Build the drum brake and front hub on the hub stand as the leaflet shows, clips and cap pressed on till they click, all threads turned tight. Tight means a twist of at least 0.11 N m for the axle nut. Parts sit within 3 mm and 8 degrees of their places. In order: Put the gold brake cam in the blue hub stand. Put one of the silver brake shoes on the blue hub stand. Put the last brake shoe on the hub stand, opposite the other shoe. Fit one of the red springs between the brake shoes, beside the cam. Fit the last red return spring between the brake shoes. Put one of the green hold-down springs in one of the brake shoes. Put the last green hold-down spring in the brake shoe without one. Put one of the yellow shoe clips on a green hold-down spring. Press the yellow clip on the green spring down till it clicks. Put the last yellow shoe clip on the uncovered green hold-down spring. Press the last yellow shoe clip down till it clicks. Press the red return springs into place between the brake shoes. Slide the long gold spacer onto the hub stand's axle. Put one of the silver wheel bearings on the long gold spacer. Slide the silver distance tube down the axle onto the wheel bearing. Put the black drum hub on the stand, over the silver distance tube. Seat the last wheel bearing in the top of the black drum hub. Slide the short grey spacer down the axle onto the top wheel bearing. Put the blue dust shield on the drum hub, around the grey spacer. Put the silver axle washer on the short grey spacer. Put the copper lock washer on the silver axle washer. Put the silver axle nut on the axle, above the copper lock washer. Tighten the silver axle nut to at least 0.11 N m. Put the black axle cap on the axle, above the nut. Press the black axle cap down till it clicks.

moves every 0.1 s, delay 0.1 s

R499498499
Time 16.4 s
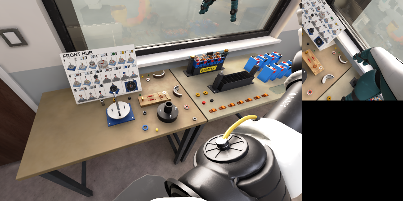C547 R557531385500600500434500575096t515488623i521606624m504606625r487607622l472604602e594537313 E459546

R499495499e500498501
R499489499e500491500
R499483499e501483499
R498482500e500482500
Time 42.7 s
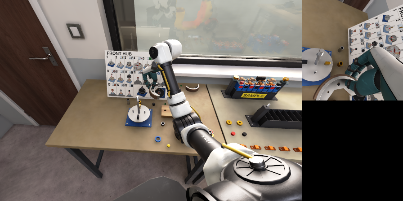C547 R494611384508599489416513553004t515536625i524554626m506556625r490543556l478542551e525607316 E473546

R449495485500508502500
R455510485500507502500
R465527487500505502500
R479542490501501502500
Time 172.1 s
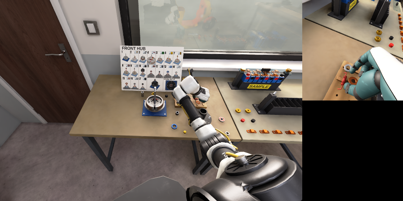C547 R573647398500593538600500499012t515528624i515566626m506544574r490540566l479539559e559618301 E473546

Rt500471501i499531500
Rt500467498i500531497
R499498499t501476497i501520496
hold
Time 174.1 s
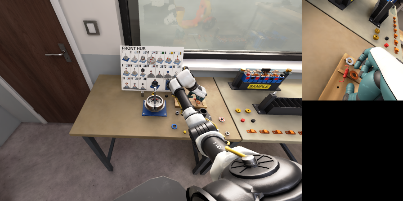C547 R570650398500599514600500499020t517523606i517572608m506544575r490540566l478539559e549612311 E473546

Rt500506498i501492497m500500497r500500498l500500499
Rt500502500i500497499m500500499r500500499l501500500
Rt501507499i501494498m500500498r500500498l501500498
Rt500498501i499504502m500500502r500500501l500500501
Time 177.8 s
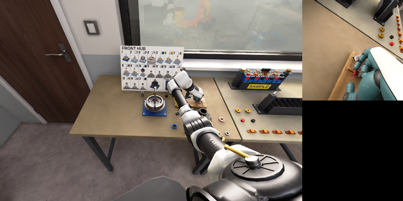C547 R568655402500599514600500499018t517524606i517570607m506544574r490540566l479539559e544610315 E473546

R500493498i500501502
R503491496i500500501
R506490494i500499499
R508490492501499500500
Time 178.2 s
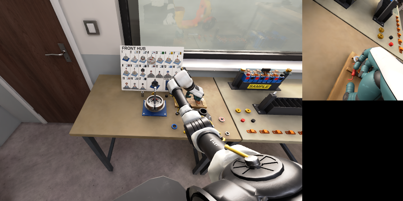C547 R569653401500599514600500499018t517524606i517571609m506544574r490540566l479539559e546611313 E473546

R509491491i500499499
R508492491
R507492492501500500500
R504494494
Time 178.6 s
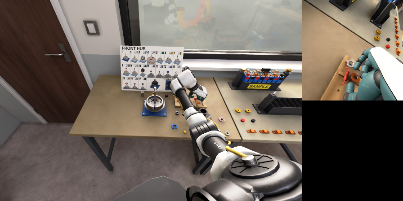C547 R572651399500599514600500500018t517524606i517570608m506544574r490540566l479539559e550612311 E473546

hold
R500498499
hold
R500499499501500500500
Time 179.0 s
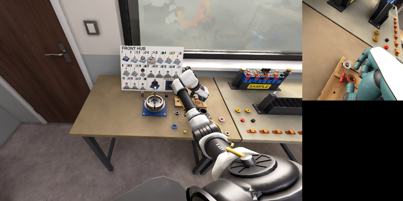C547 R573650398500599515600500500018t517524606i517570608m506544574r490540566l479539559e552613310 E473546

R500501499506500500500
R500503499511500500500
R500505499515500500500
R500505500516500500500
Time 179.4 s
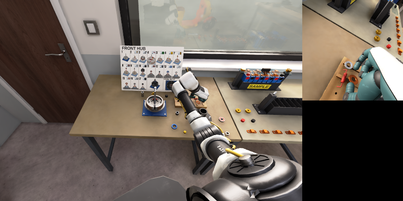C547 R573651398500597523600500500018t517524606i517570608m506544574r490540566l479539559e554615306 E473546

R500506500516500500500
R499506501515500500500
R499505501511500500500
R499504501506500500500
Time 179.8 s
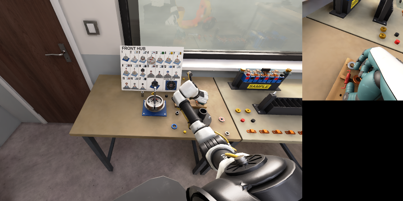C547 R573654400500590544600500500018t517524606i517570608m506544574r490540566l479539559e558620299 E473546

R500503502
R500504502
hold
hold
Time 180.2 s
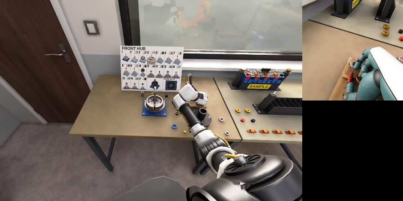C547 R573656401500587549600500500018t517524606i517570607m506544574r490540566l479539559e558620298 E473546

hold
Rt501505500i501495500
hold
Rt500504500i500495500
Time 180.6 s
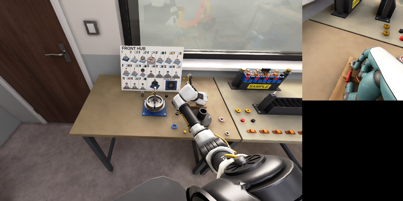C547 R573656401500587548600500500016t517525606i517569608m506544574r490540566l479539559e558620298 E473546

Rt500502500i500495500
Ri501495500
Rt500497500i500499500
Rt500501499i501498498m500500498r500500499l500500499
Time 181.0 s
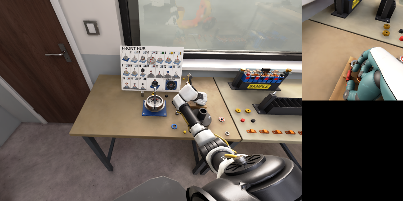C547 R573656401500587549600500500010t517528607i518563608m506543574r490540566l479539559e558620298 E473546

Rt500503499i500496498m500500497r500500497l500500497
Rt500504499m500500497l501500497
Rt500504500i500497501m500500502r500500501l500500501
Rt500504501i500497502l500500503
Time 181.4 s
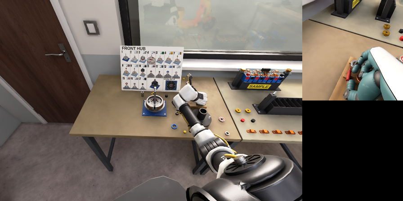C547 R573656401500587548600500500007t517530606i518560607m506543572r490540563l479539557e558620298 E473546

Ri500496501
Rt500503500i501495500
Rt500503500i501494500
Rt500503500i501495500
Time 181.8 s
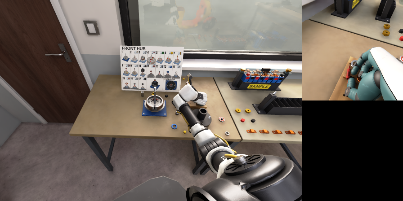C547 R573656401500587548600500500000t518535606i519555608m506543574r490540566l479539560e558620298 E473546

R499496498t500503500
R499492496t500503500
R500490495496499500500t500490500i498515500
R501490497490497500500t499487500
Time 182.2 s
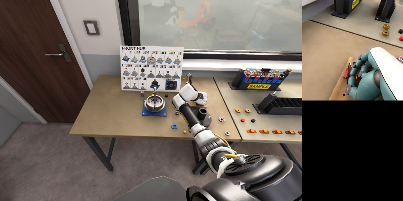C547 R573655400500588548600500500000t518538607i519552608m506543574r490540566l479539560e559620297 E473546

R502490500485495500500i498515499
R502490502482495499500t500494500
R501491502482495499500
R500492501484495499500t500499500
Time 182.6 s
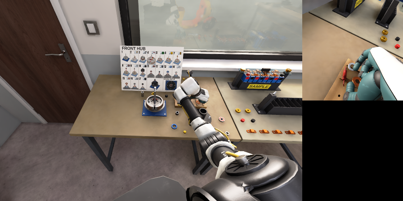C547 R574652400498595531600500505016t517525607i517569608m506544575r490540566l479539560e557617303 E473546

R501494500488497499500
R500495499
hold
hold
